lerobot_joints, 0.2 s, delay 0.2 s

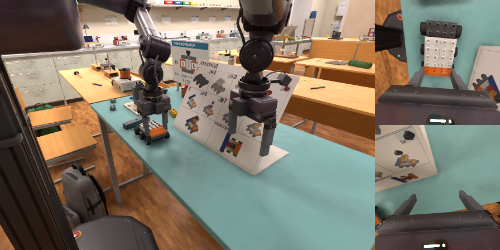R joints 86 58 -107 98 -70 -5 130, 457 -304 132, 0 0 -100, 0 -100 0, 110. L joints 77 13 -117 103 -64 -20 98, 316 16 50, 0 0 -100, 99 16 0, 63. Torso joints 792. Base. Camera 119 -656 402, 39 81 -44, 90 -44 -2
{"right_j1.pos": 86.3, "right_j2.pos": 58.1, "right_j3.pos": -107.1, "right_j4.pos": 98.2, "right_j5.pos": -70.2, "right_j6.pos": -4.7, "right_j7.pos": 129.6, "right_grip.pos": 100, "left_j1.pos": 76.8, "left_j2.pos": 12.8, "left_j3.pos": -116.7, "left_j4.pos": 103.4, "left_j5.pos": -63.5, "left_j6.pos": -19.5, "left_j7.pos": 98.3, "left_grip.pos": 57, "t1.pos": 791.6, "forward.pos": 0.0, "left.pos": 0.0, "turn_left.pos": 0.0}

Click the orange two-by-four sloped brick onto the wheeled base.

{"right_j1.pos": 86.5, "right_j2.pos": 58.4, "right_j3.pos": -107.1, "right_j4.pos": 98.6, "right_j5.pos": -70.3, "right_j6.pos": -4.8, "right_j7.pos": 129.7, "right_grip.pos": 100, "left_j1.pos": 77.1, "left_j2.pos": 12.9, "left_j3.pos": -116.4, "left_j4.pos": 104.2, "left_j5.pos": -64.3, "left_j6.pos": -19.5, "left_j7.pos": 98.9, "left_grip.pos": 48, "t1.pos": 791.2, "forward.pos": 0.0, "left.pos": 0.0, "turn_left.pos": 0.0}
